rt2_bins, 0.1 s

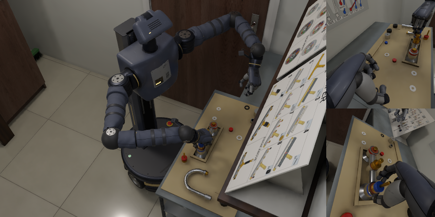R 506 -114 98, 0 0 -100, 11 99 0, 37, tips 15 21 125, 23 72 126, 7 73 126, -10 40 66, -21 39 60. L 456 252 140, -23 -44 -87, -88 47 0, 25, tips 16 -19 106, 16 -75 108, 6 -43 74, -10 -40 66, -21 -39 59. Base. Camera 1143 -833 1556, -49 40 -77, 69 73 -7

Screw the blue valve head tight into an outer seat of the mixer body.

0 128 128 128 128 128 170 183 128 130 128 128 126 128 128 126 128 128 128 128 128 128 128 128 128 128 128 128 128 188 128 128 128 128 128 128 128 128 128 128 128 128 128 128 128 128 128 128
